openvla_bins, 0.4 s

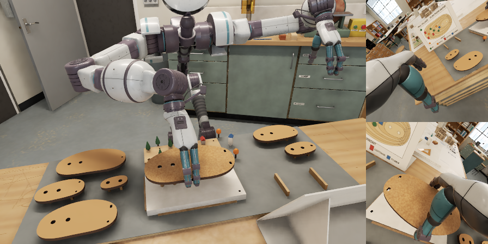R 19 127 775, 9 83 56, 13 55 -83, 119, tips 22 -25 145, 30 139 148, 6 138 150. L 562 -231 1014, 6 86 51, -15 -50 85, 119, tips 21 14 152, 30 -130 154, 6 -130 154. Base. Camera 1393, -6 -86 -51

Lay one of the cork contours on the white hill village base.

128 131 129 129 128 128 255 128 128 128 128 128 128 128 128 128 128 128 128 128 128 128 255 128 128 128 128 128 128 128 128 128 128 128 128
